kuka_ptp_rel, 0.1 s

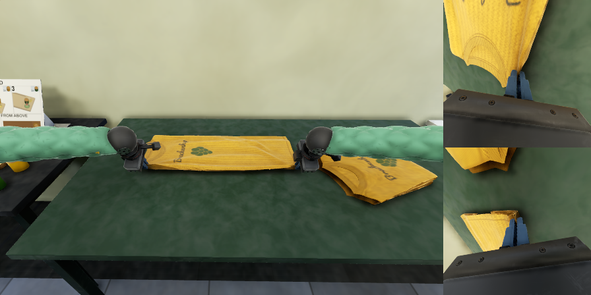R joints 99 60 -115 118 59 -60 -21, 759 -309 28, 46 0 -89, -89 1 -46, 3. L joints 98 60 -114 118 -121 61 -22, 761 308 30, 46 0 -89, -89 0 -46, 4. Torso joints 587. Base. Head 0 36. Camera 150 0 562, 81 0 -59, 0 -100 0

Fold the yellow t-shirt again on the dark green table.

R: PTP_REL {A1 -0.05, A2 0.11, A3 0.04, A4 0.18, A5 -0.49, A6 0.09, A7 0.28}
R: GRIP(30.4)
L: PTP_REL {A1 -0.05, A2 0.10, A3 0.03, A4 0.17, A5 -0.47, A6 -0.09, A7 0.27}
L: GRIP(30.0)
